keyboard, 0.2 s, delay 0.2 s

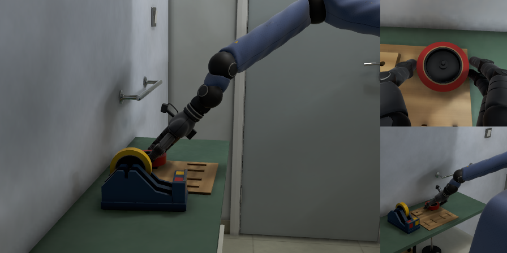R -113 417 1425, -66 74 8, 13 1 99, 109, tips 0 -68 177, 15 64 178, -15 64 178. Base. Camera 1236, 0 22 98, 100 -1 0

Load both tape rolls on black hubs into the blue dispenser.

> r3 k2 j1
